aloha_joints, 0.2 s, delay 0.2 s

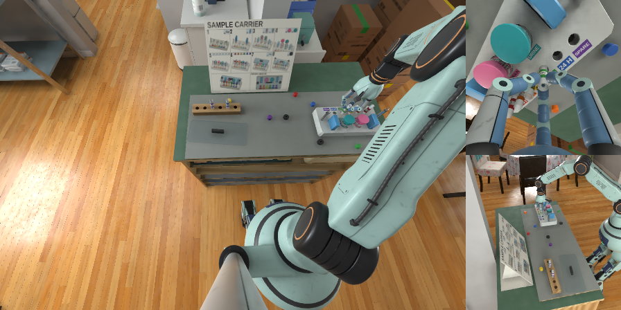R joints 35 41 78 4 54 -48, 468 -343 914, -2 -1 -100, 98 19 -2, 11, tips 0 -14 146, 12 6 146, -11 6 147. Torso joints 270. Base. Camera 29 207 1493, 36 -2 -93, -4 -100 0
[0.609, 0.715, 1.369, 0.077, 0.948, -0.839, 0.08, 0.000, -0.014, 0.146, 0.012, 0.006, 0.146, -0.011, 0.006, 0.147, 0.270, 0.000, 0.000, 0.000]

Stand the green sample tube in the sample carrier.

[0.608, 0.725, 1.373, 0.077, 0.933, -0.840, 0.00, 0.000, -0.013, 0.145, 0.012, 0.006, 0.146, -0.011, 0.005, 0.146, 0.270, 0.000, 0.000, 0.000]
